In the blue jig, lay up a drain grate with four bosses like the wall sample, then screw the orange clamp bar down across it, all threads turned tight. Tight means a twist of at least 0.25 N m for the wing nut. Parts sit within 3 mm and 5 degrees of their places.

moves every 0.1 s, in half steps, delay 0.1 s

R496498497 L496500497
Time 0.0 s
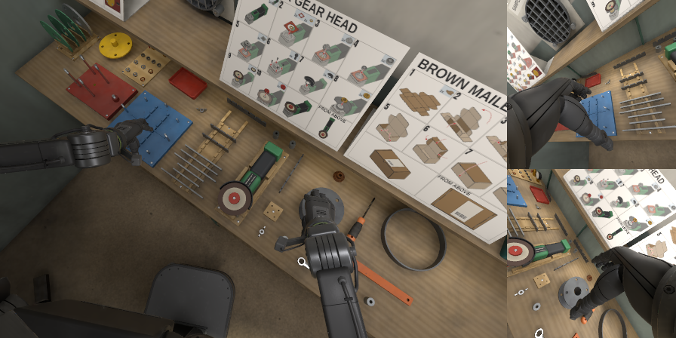C570 R535662281500600500517500598081t513490603i518589604m503590605r489590602l476588586e537614183 L428669330500600500483500401081t513510603i518411604m503410605r489410602l476412586e351617284

hold
Li501500500r500509501l500502501
Lm501500500r500536496l502520506
Li502500500m502500500r502553473l505545497
Lr502543457l506551473
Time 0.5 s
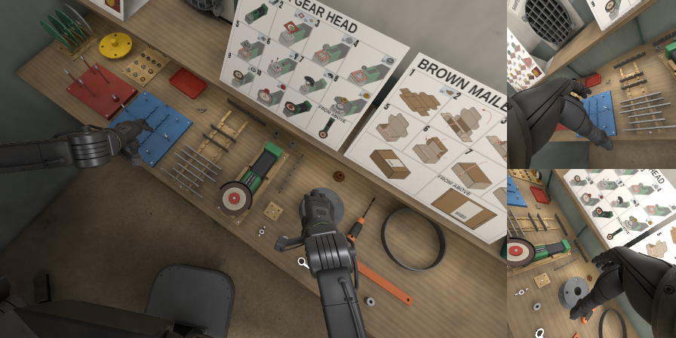C570 R535662281500600500517500598081t513490603i518589604m503590605r489590602l476588586e537614182 L428669330500600500483500401081t513510603i519411604m504410605r489436601l478425591e350617284

Lr502519463l503531461
Ll501509471
L498498500l500500487
Lr500499496l501500495
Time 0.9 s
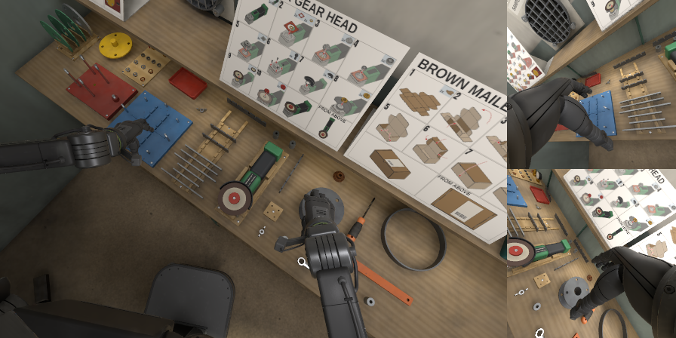C570 R535662281500600500517500598081t513490603i518589604m503590605r489590602l476588586e537614182 L428669330500600500483500401081t513511603i520411604m505410605r491467559l482467554e350617284

hold
Ri501500500r500491501l500498501 Lr500500498
Rm501500500r500464495l502480506 Lr500500499
Ri502500500m502500500r502447473l505455497
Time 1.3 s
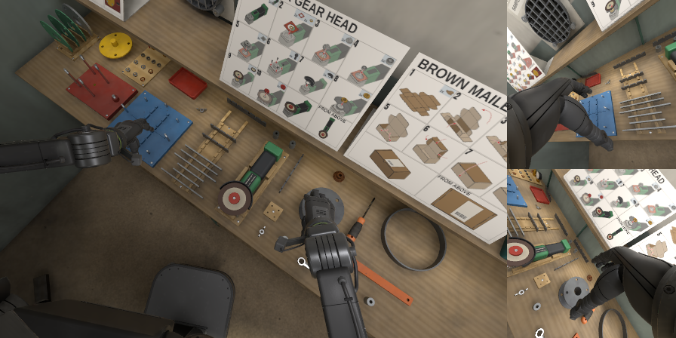C570 R535662281500600500517500598081t513490603i518589604m503590605r489583603l477586587e537614182 L428669330500600500483500401081t513511603i520411604m505410605r491466556l482467550e351617284

Rr502458456l506449473
Rr502481463l503469461
Rl502491469
Rl500500489
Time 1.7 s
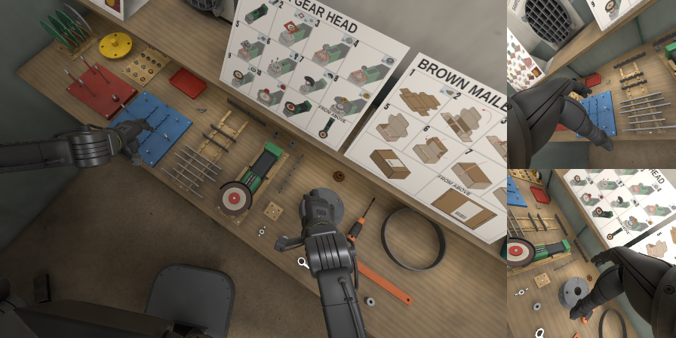C570 R535662281500600500517500598081t513490603i520589604m505590605r491533560l482532558e537614182 L428669330500600500483500401081t513511603i520411604m505410605r491466556l482467550e351617284

Rr500501496l501500496
R498500498r500500498
R503502494500504502500
R511508488501508504500r500500499e508516491
R518518481502514509500e514532482
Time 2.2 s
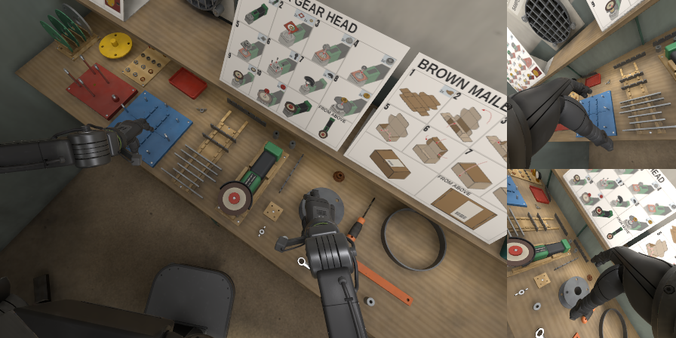C570 R536662280499600500518500598081t513489603i520589604m505590605r492533556l482532551e537614182 L428669330500600500483500401081t513511603i520411604m505410605r491466556l482467550e351617284

R523530474501518515500e521548478
R526542470501524518500e525562474
R524554472499526524500e531576477
R517568477499528526500e534588482
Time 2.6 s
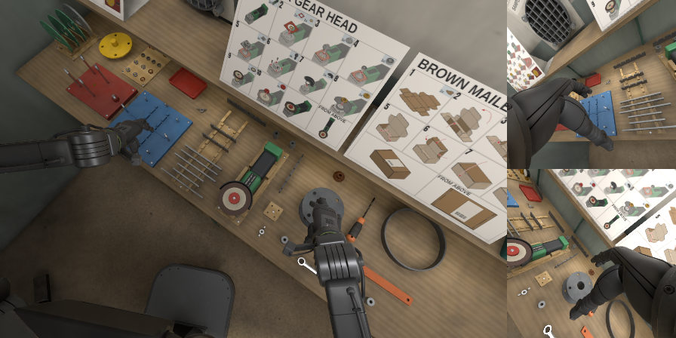C570 R540667277491600501528501596081t513489603i520589604m505590605r492533556l482532551e540620179 L428669330500600500483500401081t513511603i520411604m505410605r491466556l482467550e351617284

R503578486498528530500e536600493
R486586497496526530500e537608507
R467588512494520529500e538610526
R448586529493516525500e538608548
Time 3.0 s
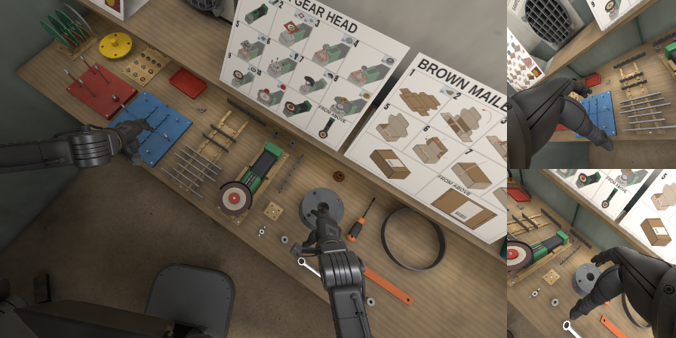C570 R540680275475597503542508590081t513489603i520589604m505590605r492533556l482532551e545635176 L428669330500600500483500401081t513511603i520411604m505410605r491466556l482467550e351617284

R431578542492512519500e536596568
R419566551489508512500e532576586
R411552558491504502500e528554599
R413538559491502494500e518534605
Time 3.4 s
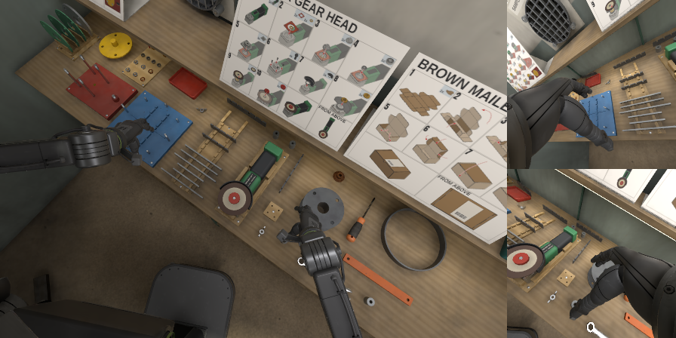C570 R530692281464593501546517587081t513489603i520589604m505590605r492533556l482532551e551651184 L428669330500600500483500401081t513511603i520411604m505410605r491466556l482467550e350617284

R420524556495502485500e512514606 Le502502500
R431510550498504479500e505494601
R446498547501506472500e499470598 Le502498500
R462488539503508466500e495450587
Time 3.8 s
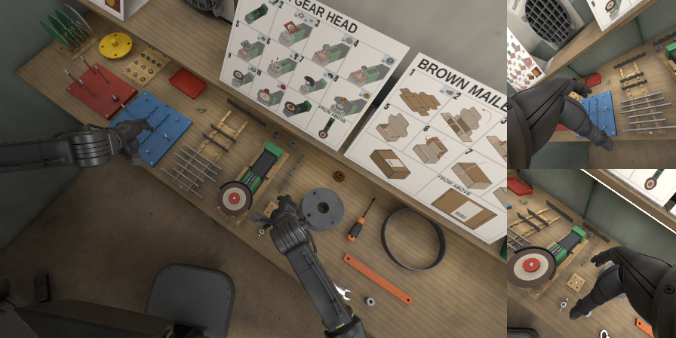C570 R518697290471596498549517586081t513489603i520589604m505590605r492533556l482532551e553655200 L428669330500600500483500401081t513511603i520411604m505410605r491466556l482467550e350617284

R479480533505510462500e492440572
R495474526507510463500e486438560
R504470519509512465500e487440544
R509470514510510469500e488444530
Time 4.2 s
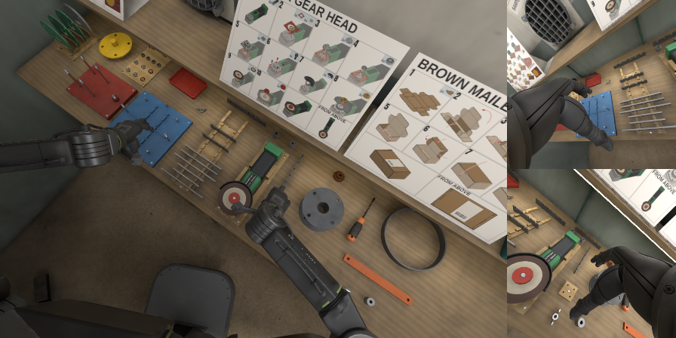C570 R515694296490599502555504583081t513489603i520589604m505590605r492533556l482532551e552647213 L428669330500600500483500401081t513511603i520411604m505410605r491466556l482467550e351616284

R513474509509510475500e488452522
R511478506508508481500e489462516
R507486503505506487500e494476511
Re497486507
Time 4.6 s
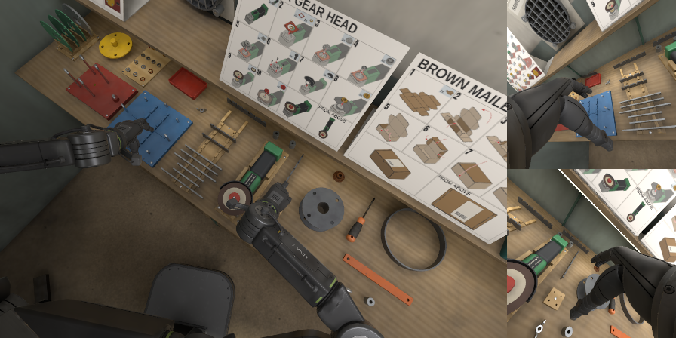C570 R517690298503600507559493580081t513489603i520589604m505590605r492533556l482532551e550640217 L428669330500600500483500401081t513511603i520411604m505410605r491466556l482467550e351616284

hold
R498496498
hold
hold
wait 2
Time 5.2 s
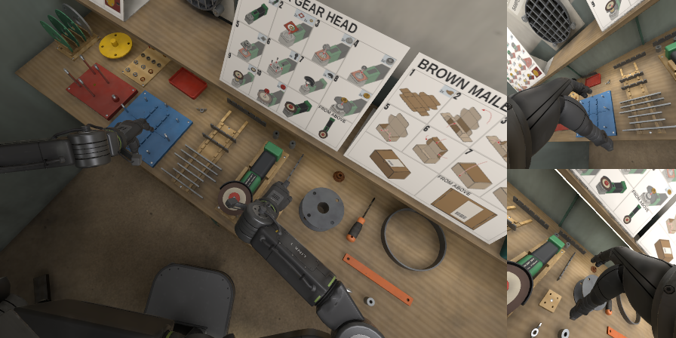C570 R518690298506600507560491580081t513489603i520589604m505590605r492533556l482532551e550638218 L428669330500600500483500401081t513511603i520411604m505410605r491466556l482467550e351616284

hold
R496498497
hold
hold
R496498497
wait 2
Rt500503501i500494501m500497500 L513512474502508498500t500497501i500506501m500503500
Rt500509501i500488501m500491500 L532526451504516499500t500491501i500512501m500509500
Rt500512501i500486501m500488500 L551542424504526499500t500488501i500514501m500512500
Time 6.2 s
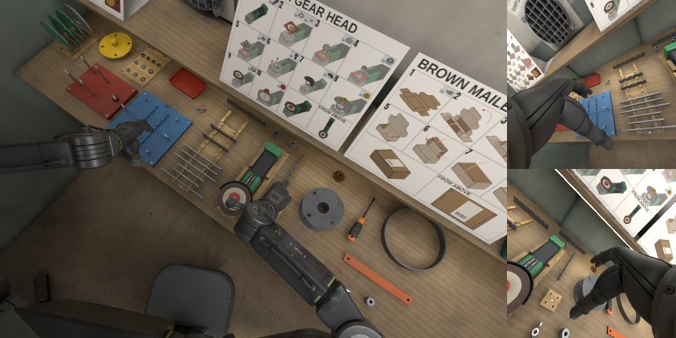C570 R518690298506600507560491580081t513491604i520585605m505588605r492533556l482532551e550638218 L429670329500600500481500402081t513509604i520415605m505412605r491466556l482467550e351616284

Rt500512500i500489500m500488500 L562550412506530499500t500488500i500511500m500512500
Rt500511500i500489500m500488500 L560550414505530497500t500489500i500511500m500512500
R498498498t500512500i500489500m500488500 L551542426505526497500t500488500i500511500m500512500
Rt500514500i500489500m500488500 L532528449502518498500t500486500i500511500m500512500
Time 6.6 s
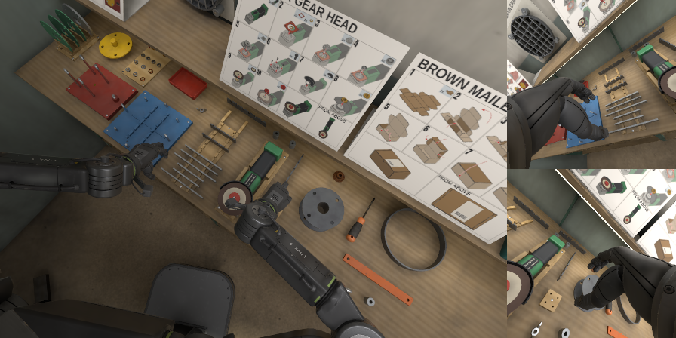C570 R518690298506600507560491580052t513506605i520569606m505572605r492533556l482532551e550638218 L438678316501600503466504406052t513494605i520431606m505428605r491466556l482467550e354617286

Rt500512500i500488500m500488500 Lt500488500i500512500m500512500
Rt500510500i500494500m500488500 Lt500490500i500506500m500512500
Rt500508500i500494500m500495500 Lt500492500i500506500m500505500
Rt500504500m500496500 Lt500496500m500504500
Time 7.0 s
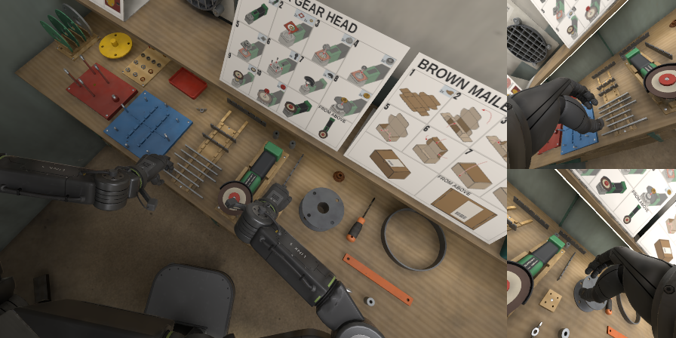C570 R518690298506600507560491580024t513520605i520557606m505557606r492533556l482532551e550638218 L441680312502600504461504408024t513480605i520443606m505443605r491466556l482467550e357618287

Rt500502499i500497499m500498499 Lt500498499i500503499m500502499
Rt501511497i499493498m500492498r500501498l500500498 Lt501489497i499507498m500508498r500500498l500499499
Rt500501500i500501500m500499500r500501500l500500499 Lt500499500i500499500m500501500r500500499l500499500
Ri500502501 L496498497i500498501
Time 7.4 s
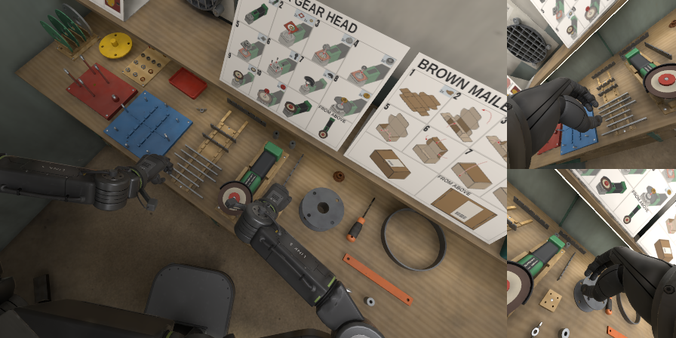C570 R518690298506600507560491580011t513528603i519551604m505552604r492534555l482533550e550638218 L441680312502600504461504408011t513472603i519449604m505449604r492466555l482467549e357618287

Rr500500501l500500501 Lr500500501l500500501
hold
L496498497
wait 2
B501498498
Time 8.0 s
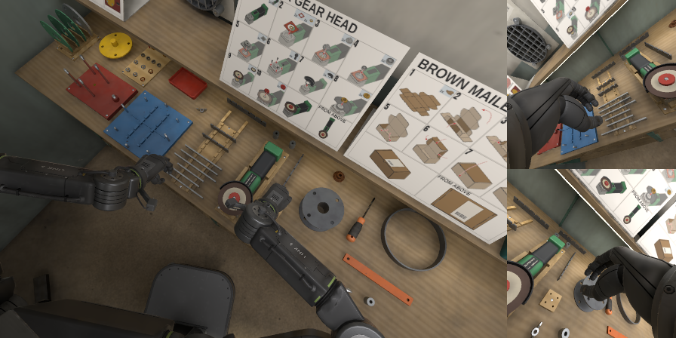C570 R518690298506600507560491580017t513525604i520554606m505554605r492534556l482532550e550638218 L441680311502600504461504408017t513475604i520446606m505446605r492466556l482467550e357618287

B503491493
B506481486
B509471478
B511462471
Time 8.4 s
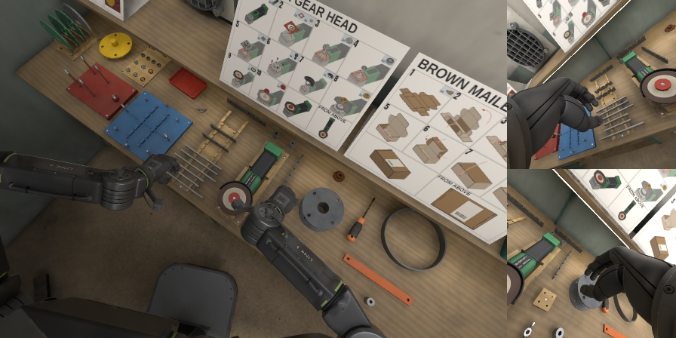C570 R524689296507600507562490578017t513525604i520554606m505554605r492534556l482532550e554638216 L448680312502600504458505409017t513475604i520446606m505446605r492466556l482467550e363618289

B513454465
B515447460
B516442457
B517439454
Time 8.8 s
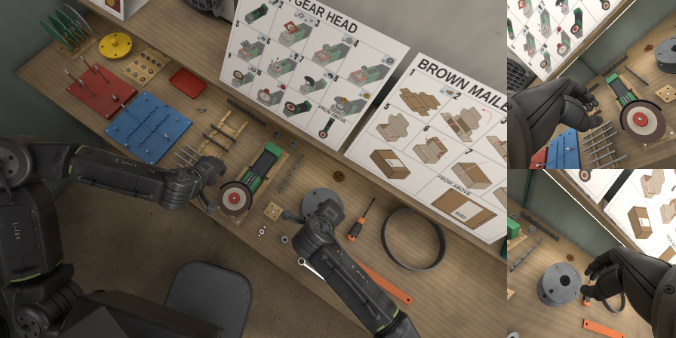C570 R557689286507600506570491571017t513525604i520554606m505554605r492534556l482532550e575638204 L483680310502600504449504414017t513475604i520446606m505446605r492466556l482467550e392618296

B517437453
B517437452
B516439454
B516443456
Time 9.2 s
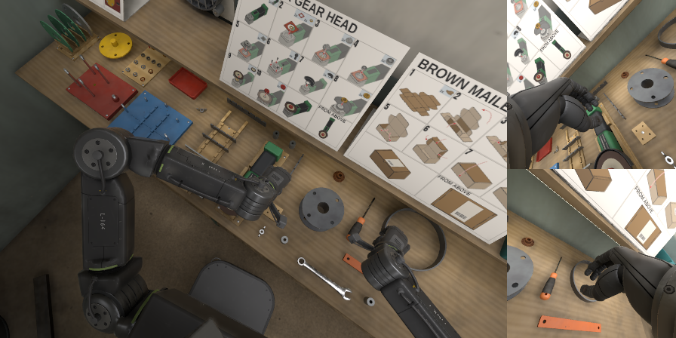C570 R597690268507600505579491560017t513525604i520554606m505554605r492534556l482532550e602638184 L527680302503600503437504422017t513475604i520446606m505446605r492466556l482467550e433618301

B515448461
B513454466
B510462472
B508472478
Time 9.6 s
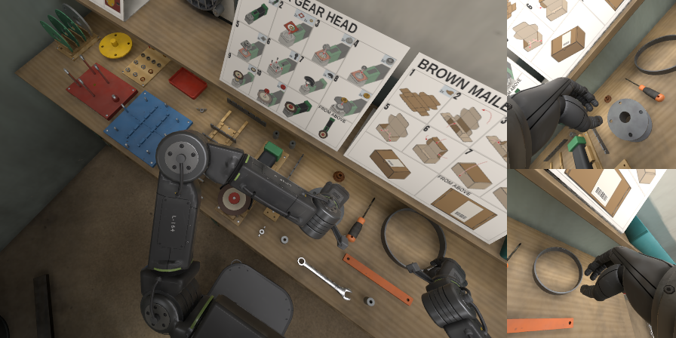C570 R626690249508600504585491551017t513525604i520554606m505554605r492534556l482532550e623638165 L560680291503600503429504430017t513475604i520446606m505446605r492466556l482467550e469618301

B506482485
B503491493
hold
hold
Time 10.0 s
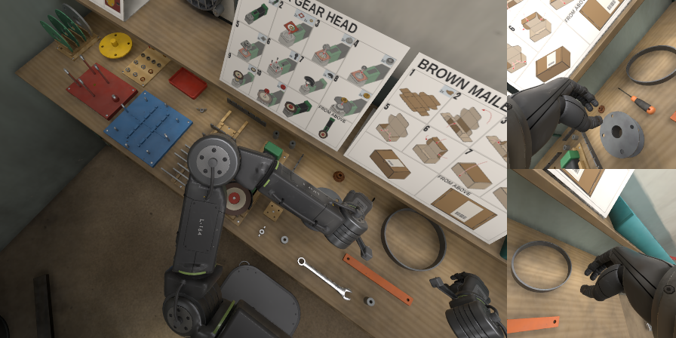C570 R635690242508600504587491548017t513525604i520554606m505554605r492534556l482532550e630638157 L570680286503600503426504433017t513475604i520446606m505446605r492466556l482467550e483618299

hold
R501500496502500500500
hold
hold
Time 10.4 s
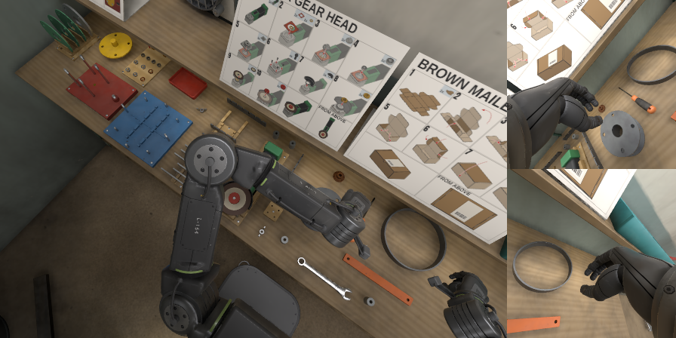C570 R634690243508600504587491548017t513525604i520554606m505554605r492534556l482532550e630638156 L570680287503600503426504432017t513475604i520446606m505446605r492466556l482467550e483618299

hold
hold
hold
R498498500
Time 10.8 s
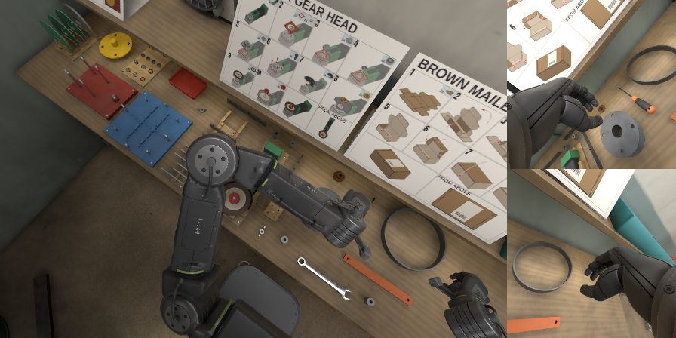C570 R634690243508600505587491548017t513525604i520554606m505554605r492534556l482532550e630638156 L570680287503600503426504432017t513475604i520446606m505446605r492466556l482467550e483618299

hold
hold
hold
R496500499 L496500499
R496508499e500510502 L496510499e500512500
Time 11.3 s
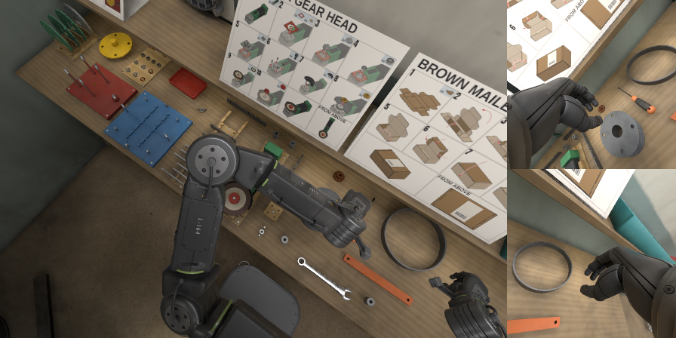C570 R634690243508600505587491548017t513525604i520554606m505554605r492534556l482532550e630638156 L570680287503600503426504432017t513475604i520446606m505446605r492466556l482467550e483618299

R496522499e500524502 L496524499e500526500
R498540500e500542502 L498540500e500544500
R498556500e502554502 L498554500e502556502
R498566500e501560504 L498566500e504564503
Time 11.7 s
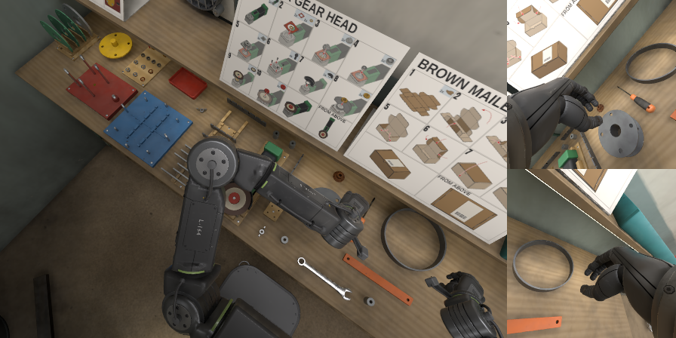C570 R634694243508600505587491548017t513525604i520554606m505554605r492534556l482532550e630641156 L570685287503600503426504432017t513475604i520446606m505446605r492466556l482467550e483621299

R498566500e501560504 L496568499e504564503
R496562499e502558502 L496564499e502562502
R496556499e502556502 L496558499e502560502
R496554499e502554502 L496554499e502558502
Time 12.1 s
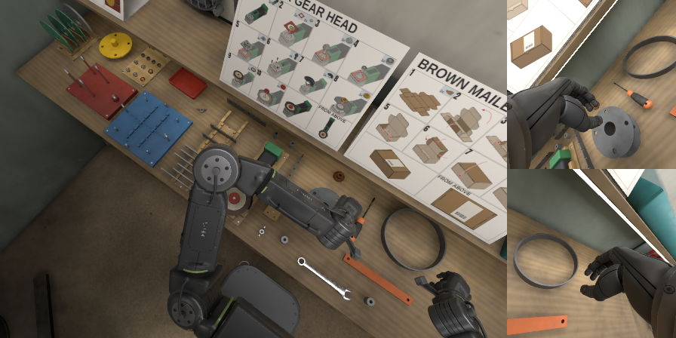C570 R634704243508600505587491548017t513525604i520554606m505554605r492534556l482532550e630651156 L570695287503600503426504432017t513475604i520446606m505446605r492466556l482467550e484631300

R496550499e500552502 L498550500e502554500
R498552500e500554502 L498552500e500554500
R498554500e500556502 L498554500e502556500
R498554500e500554502 L496554499e500556500
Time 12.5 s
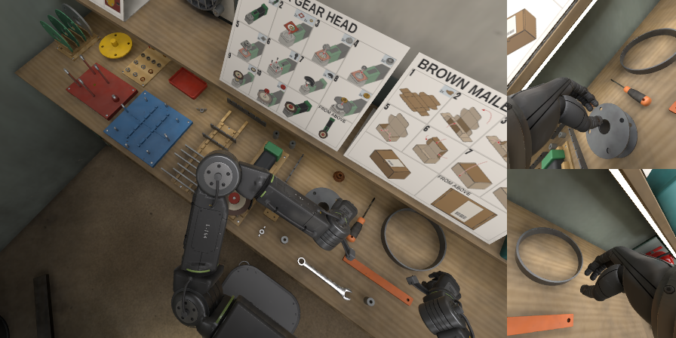C570 R634713243508600505587491548017t513525604i520554606m505554605r492534556l482532550e630659156 L570704287503600503426504432017t513475604i520446606m505446605r492466556l482467550e484640300

R496552499e500554502 L496554499e500558500
R496546499e500554500 L496548499e498556498
R496536499e498546500 L498536500e498546498
hold
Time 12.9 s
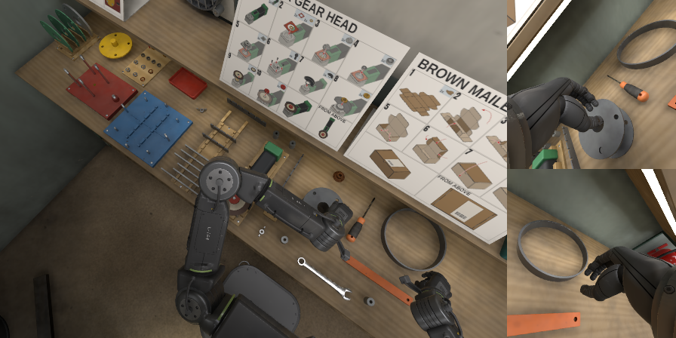C570 R634722243508600505587491548017t513525604i520554606m505554605r492534556l482532550e630668156 L570712287503600503426504432017t513475604i520446606m505446605r492466556l482467550e483649300

hold
hold
hold
R519506520500504498500 L524512490500506498500
R541514543500508498500 L552526482500514498500
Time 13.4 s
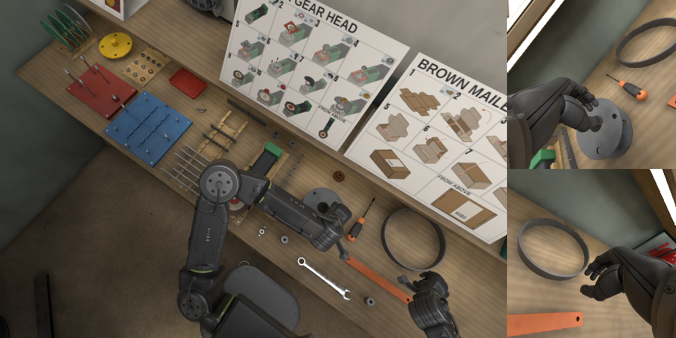C570 R634723243508600505587491548017t513525604i520554606m505554605r492534556l482532550e630672156 L570714287503600503426504432017t513475604i520446606m505446605r492466556l482467550e483652299

R568522568501512496500 L587540470503522496500
R583530585503514496500e506480593 L606548466503528494500e596538488
R594532594503514494500e504484607 L620552460503532493500e603544481
R595532598503514493500e501492612 L624554457503534493500e605550475
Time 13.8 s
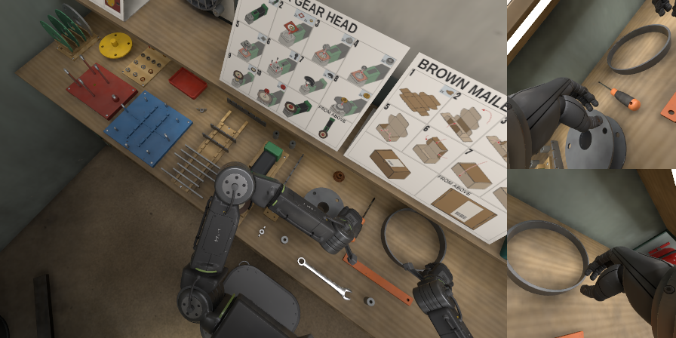C570 R643726252509599504590490543017t513525604i520554606m505554605r492534556l482532550e631670166 L581719283504600503420506440017t513475604i520446606m505446605r492466556l482467550e494656298

R597530600503516493500e500512614 L625556455503534493500e606558470
R597530600503516493500e498530616 L626556457503534493500e603562463
R597532600503516494500 L626556457503532493500e597570460
R594532596503516496500 L622552458504532491500e591592463
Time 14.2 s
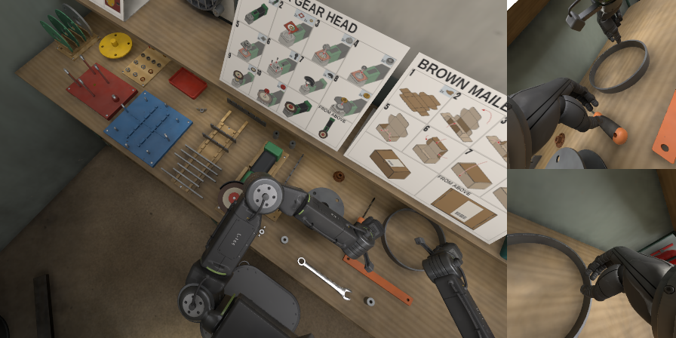C570 R658731267512599504593487535017t513525604i520554606m505554605r492534556l482532550e631670183 L601728277508600504411509455017t513475604i520446606m505446605r492466556l482467550e510663294

R581528585502514498500 L607546462504528491500e573604469
R566520570502510498500 L587538470502524492500e554604476
R542512545500506498500 L555524480e538578481
Le518544489
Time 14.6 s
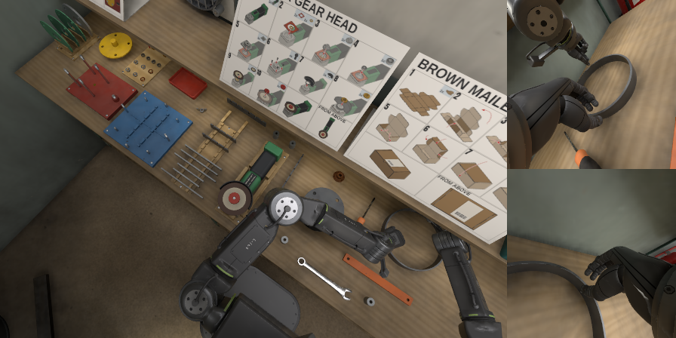C570 R672737281513599503595487528017t513525604i520554606m505554605r492534556l482532550e628676201 L620736271512599504405512470017t513475604i520446606m505446605r492466556l482467550e523677289

L509504496
hold
hold
hold
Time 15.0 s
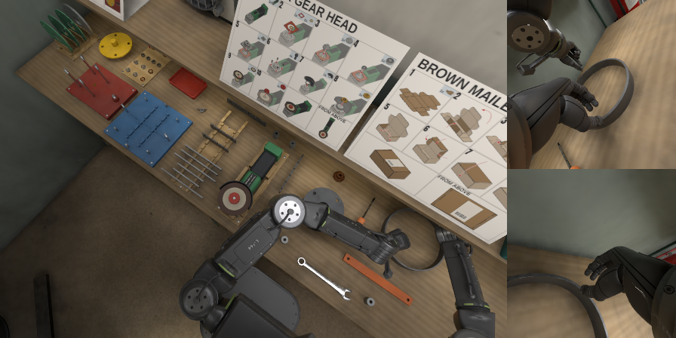C570 R675737284513599503595486527017t513525604i520554606m505554605r492534556l482532550e627677205 L624737270513599503405513473017t513475604i520446606m505446605r492466556l482467550e525683287

R498518500502502500500 L496518499e500522502
R496534497 L496536497500500498500e499546504
R496548497 L496548497
R496546497e498522508 L496548497e500566502
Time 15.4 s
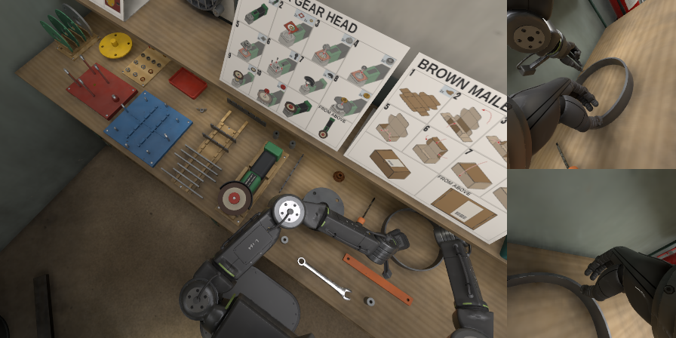C570 R675740284513599504595486526017t513525604i520554606m505554605r492534556l482532550e627679205 L624739270513599504405514473017t513475604i520446606m505446605r492466556l482467550e525685288

R498534498e498522510 L496534499e500550498
Le500538500
hold
R496500499t500503500i500496500m500497500 Lt500497500i500504500m500503500
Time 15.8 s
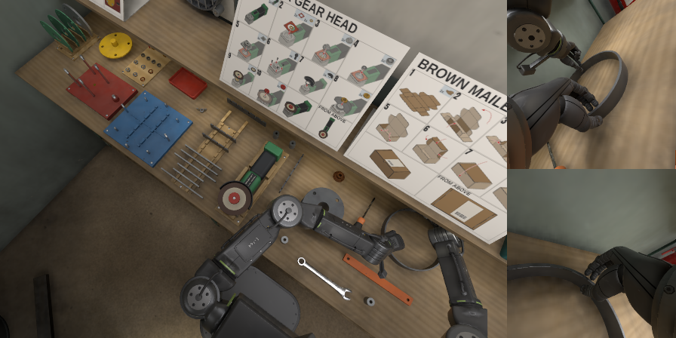C570 R676746284513599504596486526017t513525604i520554606m505554605r492534556l482532550e627682206 L624746270514599504405514473017t513475604i520446606m505446605r492466556l482467550e525693288

Rt500505500i500494500m500495500 Lt500495500i500506500m500505500
Rt500505500i500493500m500495500 Lt500495500i500507500m500505500
Rt500505500i500493499m500495500 Lt500495500i500507499m500505500
Rt500505500i500493499m500495500 Lt500495500i500507499m500505500
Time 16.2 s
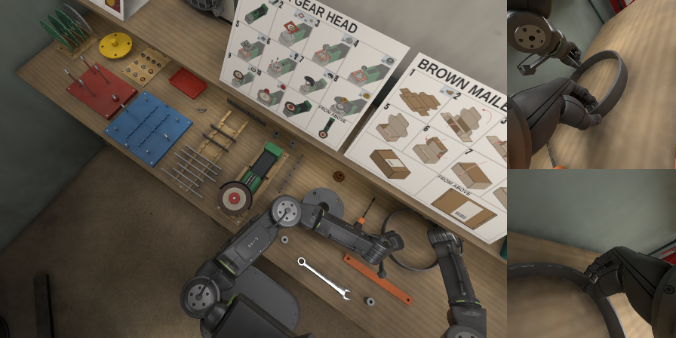C570 R675746284513599504596486526008t513529605i520549606m505550605r492534556l482532550e627682206 L624746270514599504405514473008t513471605i520451606m505450605r492466556l482467550e525694288

Rt500505500m500495500 Lt500495500i500503500m500505500
Rt500500499i500499500m500495500 Lt500498500i500501500m500505500
Rt501512495i498494497m500495497r500500499l500500499 Lt501488496i498507497m500505497r500500499l500500499
Rt503524489i497489495m499490494r500500497l501500498 Lt503477489i497513494m499510493r500500497l500500498
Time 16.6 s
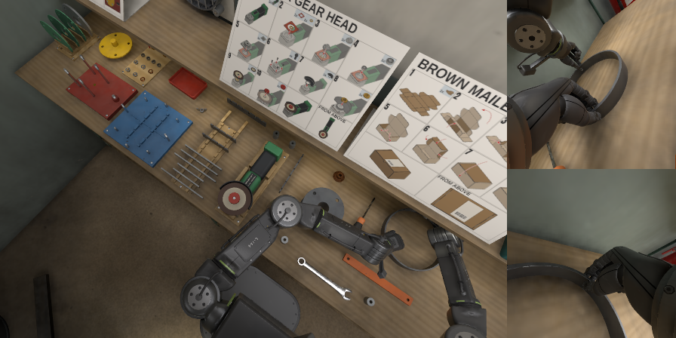C570 R675746284513599504596486526002t513531605i520544606m505545606r492534556l482532550e627682206 L624746270514599504405514473002t513468605i520454606m505454606r492466556l482467550e525694288

Rt504532483i496485492m499487490 Lt504469482i496517491m498514490l501500498
Rt504530484l501500498 Lt504471483l501500498
Rm499486492r500500498l501500498 Lt504471484i495518492m498515492r500500498l501500498
Rr500500498 Lm497514492r500500498
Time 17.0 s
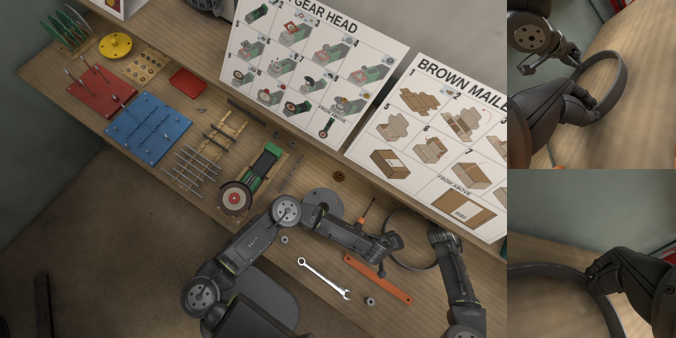C570 R675746284513599504596486526000t512533604i520543605m503545604r492534553l483533548e627682206 L624746270514599504405514473000t513466604i519455605m507455605r492466553l482467548e525694288

Rr500500498l500500498 Lt504471484r500500498l500500498
hold
R495488495r500500498l500500498 L495490495r500500498l500500498
R492474490 L490474488e495504503
R479466473 L479468471e491518506
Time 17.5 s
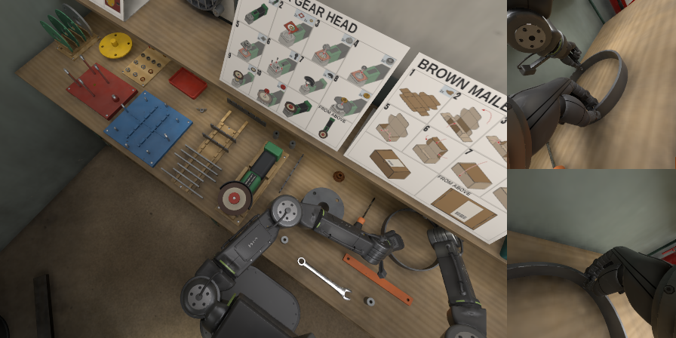C570 R675746284513599504596486526000t513533604i521543605m507544605r492534550l482533545e627682206 L624746270514599504405514473000t514466604i521455606m507456605r492466550l482467545e525694288

R461468448t504530484r500501498l500501499e520480441 L461470448r500499498l500499498e486530508
R444470430e525486421 L444472430
R433464424500498500500 L434468422
R429448437500496500500 L430450429500496500500e489476512
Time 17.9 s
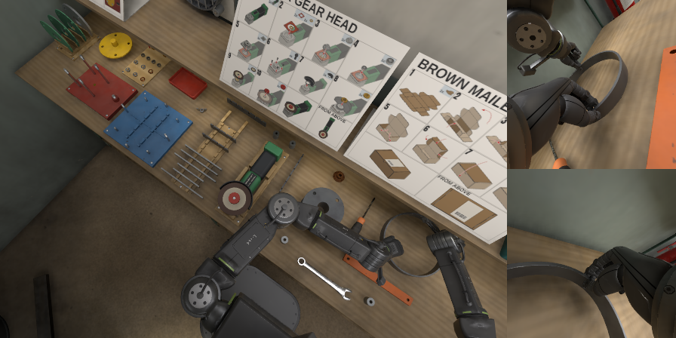C570 R671742278513599504596486526000t513533604i520543605m507544605r492534548l482533544e630679198 L619742263514599504405514473000t514466604i521455606m507456605r492466548l482466543e523697290

R427430457500494500500e505462444 L431432448500494500500e487450516
R427416476500492500500e497456463 L432418464500492500500r500499499l500499500e486418518
R429408488500490500500e493454474 L432410475500492500500e481394513
R430404493498490500500e491456482 L435406479500492502500e476378506
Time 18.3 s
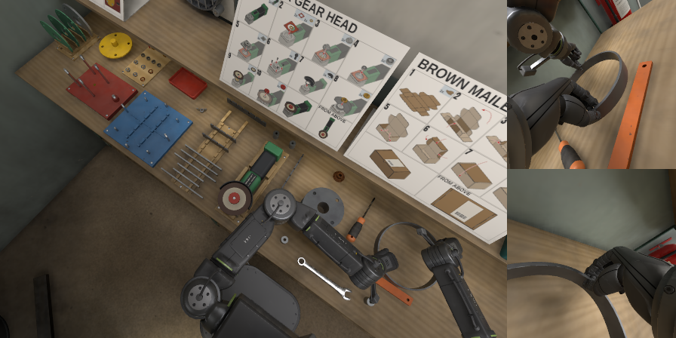C570 R660734270513599505595486528000t513533604i521543605m507544605r492535548l482534544e632674187 L609733254514599504406515471000t514466604i521455606m507456605r492465547l482465543e520691292

R430402495498490500500e488450488 L435406479500492502500e472368497
R433406497500490500500e483446491 L439410480500492502500e469372490
R437414498500492500500e481442494 L444418483500492500500e468386486
R451434499500494500500t505530484m497486491r499501499l500501499e482450499 L456436487e472414484
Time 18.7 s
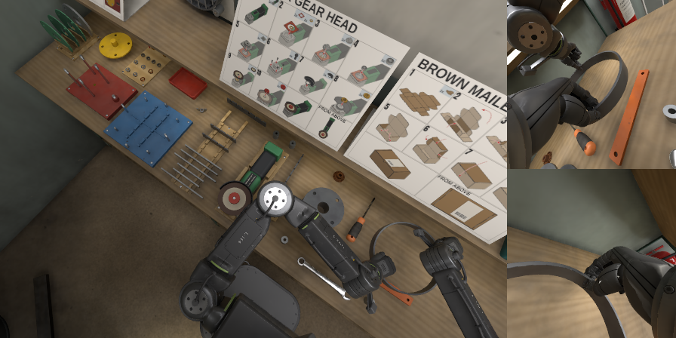C570 R650720269513599505593486533000t513533604i521543605m507544605r492535548l482534544e630666184 L599719251514599505407515466000t514466604i521455606m507456605r492465547l482465543e516671293

R470458498e488468500 L471460492500496502500e482448488
Re493484503
hold
hold
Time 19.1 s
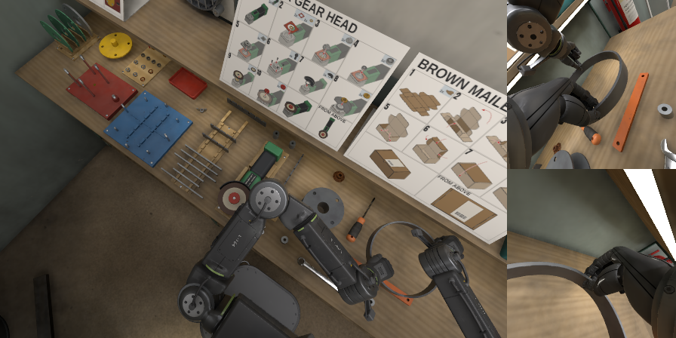C570 R644712269513599506592486536000t513533604i520543605m505544605r491535547l482535543e628660183 L594712249513599505408514464000t514466604i521455606m507456605r492465547l482465543e512660291

hold
hold
B500501500
B499505500
